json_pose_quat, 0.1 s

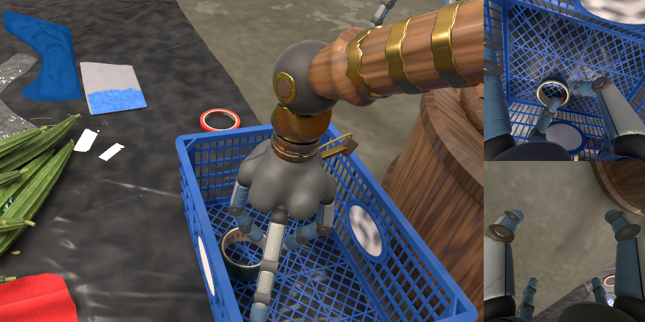R 497 0 231, 0 0 -100, 0 100 0, 195, tips 0 -110 179, 109 0 179, 0 109 179, -109 0 179. L 121 492 87, 0 -1 -100, -54 -84 1, 34, tips 0 27 179, 146 0 158, 0 -27 179, -146 0 158. Camera -222 719 595, 68 -31 -66, -34 -94 9
{"right": {"position": [0.497, 0.000, 0.231], "rotation": [0.001, 0.000, -1.000, 0.001], "gripper": 0.195, "thumb": [0.000, -0.110, 0.179], "index": [0.109, 0.000, 0.179], "middle": [0.000, 0.109, 0.179], "ring": [-0.109, 0.000, 0.179]}, "left": {"position": [0.121, 0.492, 0.087], "rotation": [0.003, 0.960, -0.280, 0.001], "gripper": 0.034, "thumb": [0.000, 0.027, 0.179], "index": [0.146, 0.000, 0.158], "middle": [0.000, -0.027, 0.179], "ring": [-0.146, 0.000, 0.158]}}

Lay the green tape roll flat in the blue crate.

{"right": {"rotation": [0.000, 0.000, -1.000, 0.000]}, "left": {"position": [0.122, 0.493, 0.066], "rotation": [0.000, 0.960, -0.280, 0.002], "gripper": 0.035, "middle": [-0.001, -0.027, 0.179]}}
